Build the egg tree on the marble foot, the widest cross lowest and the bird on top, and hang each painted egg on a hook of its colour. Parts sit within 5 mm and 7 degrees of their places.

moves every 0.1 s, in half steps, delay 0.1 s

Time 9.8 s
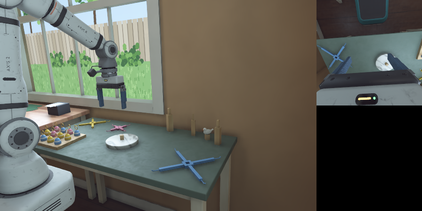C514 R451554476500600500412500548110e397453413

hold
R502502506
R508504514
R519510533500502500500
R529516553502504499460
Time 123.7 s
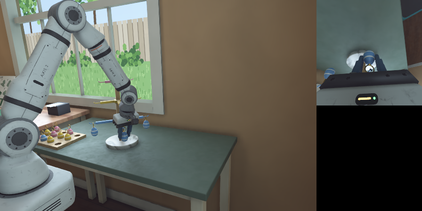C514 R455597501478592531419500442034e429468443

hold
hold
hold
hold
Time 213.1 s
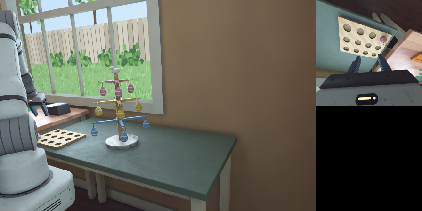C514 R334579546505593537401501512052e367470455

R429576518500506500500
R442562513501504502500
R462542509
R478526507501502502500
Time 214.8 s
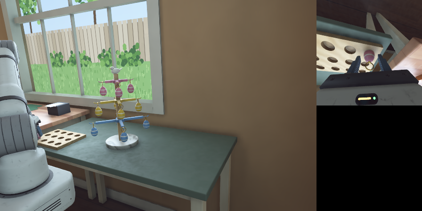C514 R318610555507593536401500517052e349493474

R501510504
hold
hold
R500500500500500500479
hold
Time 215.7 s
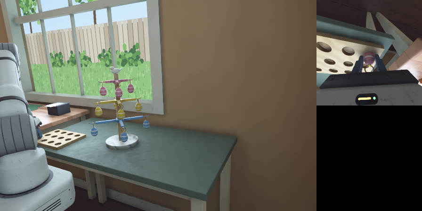C514 R318613556506593537401500517035e349496476

R500498500500500500494
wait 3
R500488500
R500476500
R504464499501502502500
R514456502501508502500
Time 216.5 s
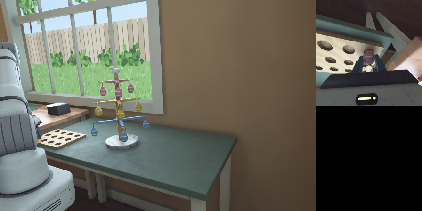C514 R318610556506593536401500517034e349494475

R534446505500522500500
R552438506497534500500
R576428508498548501500
R593420511500558500500
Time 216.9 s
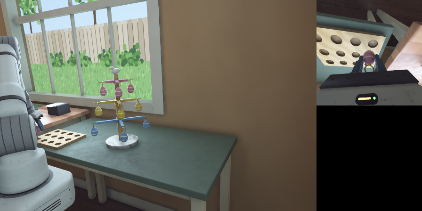C514 R324600557511593535405500530034e354488472

R601420512499564498500
R607426513499566498500
R614432513499568498500
R617436513500568497500
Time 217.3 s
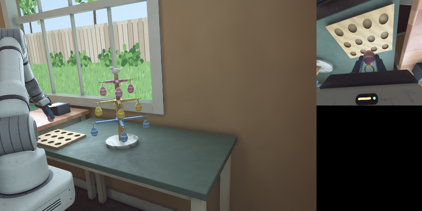C514 R344583560524593527427500568034e362482470

R617442513500566497500
R617446513499566498500
R617444513500564500500
R614442516500562500500
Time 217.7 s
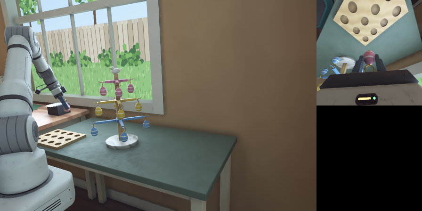C514 R369571562534593512467500595034e372482473

R611438512500562500500
R610436508500562500500
R611438502500560500500
R612440500500560500500
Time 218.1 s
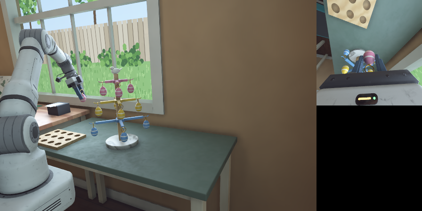C514 R392558565535593496512500599034e382484478

R612444494499562498500
R612446490499562498500
R608452488499558498500
R600458483499552498500
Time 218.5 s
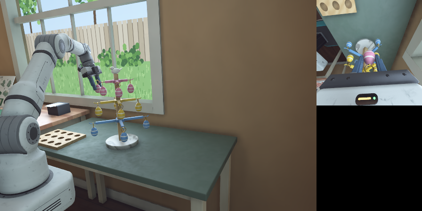C514 R416546565530593481554500584034e394490483

R584470483499542498500
R565480484499532498500
R544490485499520498500
R526496488499510498500
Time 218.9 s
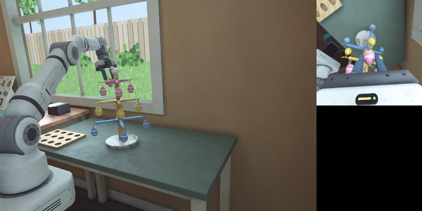C514 R434539561523593472578500563034e405497487

R511498492
hold
R500500500500500500500
hold
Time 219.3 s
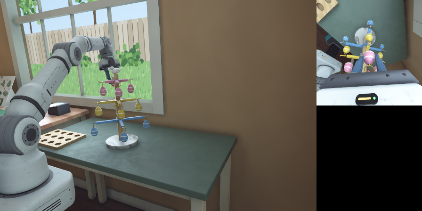C514 R437539560522593470581500559034e407497487

hold
R504502495
R509504488
R513506480500502500500
R513506478
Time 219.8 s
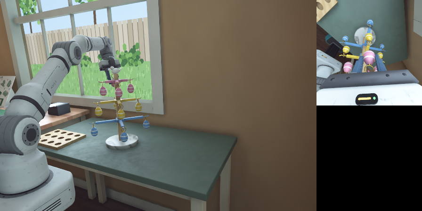C514 R438539559522593470581500559034e407496486

R511510474
R508510474
R507512475
R505512476
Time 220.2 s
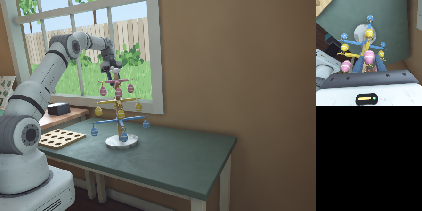C514 R441541554522593470581500558034e408490481

R505512479
R504510485
R503506490
hold
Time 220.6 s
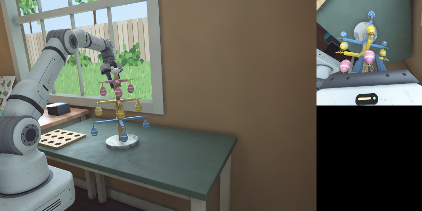C514 R442544550522593470581500558034e408485477

R500500500
hold
hold
hold
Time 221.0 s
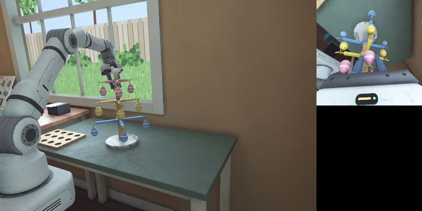C514 R442544550522593470581500558034e408485477

R500498500500500500518
hold
hold
hold
hold
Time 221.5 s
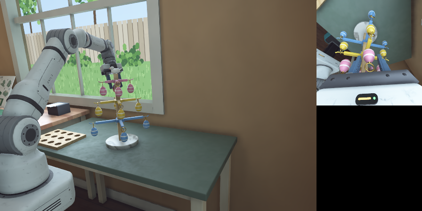C514 R442544550522593470581500558052e408485477

hold
hold
hold
hold
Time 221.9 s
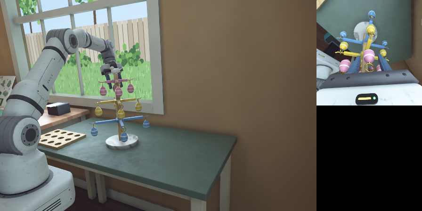C514 R442544550522593470581500558052e408485477

hold
R499500498
hold
hold
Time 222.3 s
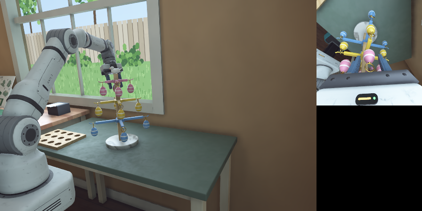C514 R442544549522593470581500558052e408485477

hold
hold
R498488504
R496476508
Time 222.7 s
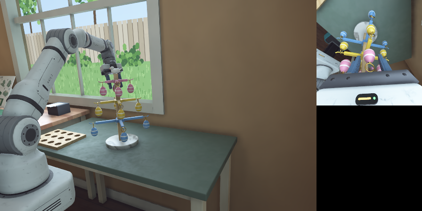C514 R442544549522593470581500558052e408485477

R491458514
R486446518
R480446520
R474454519501500502500
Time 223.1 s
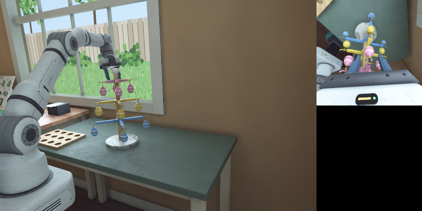C514 R440535553521593470581500558052e407488479

R464464519502500503500
R452472516504500502500
R438488511
R426500508501500502500
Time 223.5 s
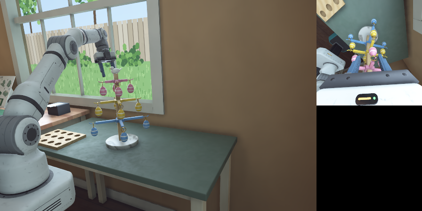C514 R431528556520594472581500558052e405491483

R410516502
R395530496497502500500
R384540488
R384546488499502498500
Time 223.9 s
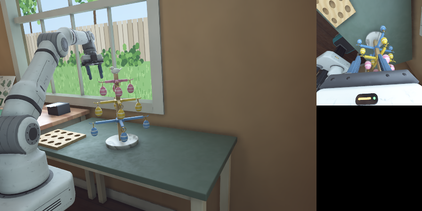C514 R411532556520594471582500558052e396488481

R389546485499500498500
R396546485
R412540485
R432532488498500501500
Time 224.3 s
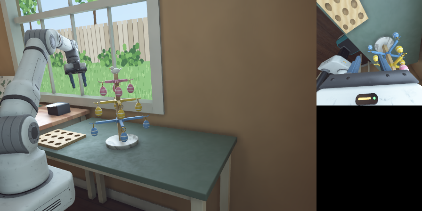C514 R389542553522593470582500558052e386484478

R452520493
R470512497
R488506497500500500500
hold
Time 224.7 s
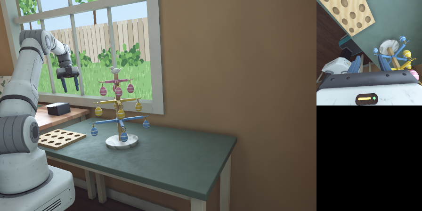C514 R380546551521593470582500558052e381484478

hold
R500498500
hold
hold
hold
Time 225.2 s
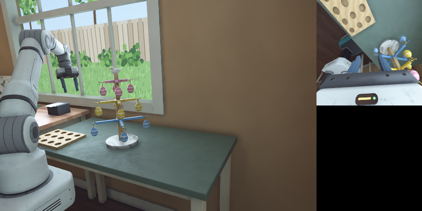C514 R380546551521593470582500558052e381484477

hold
hold
hold
hold
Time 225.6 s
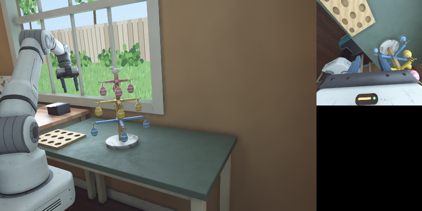C514 R380546551521593470582500558052e381484477

hold
hold
hold
hold
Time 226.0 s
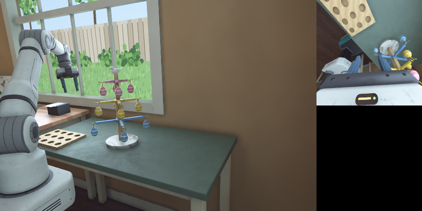C514 R380546551521593470582500558052e381484477

done
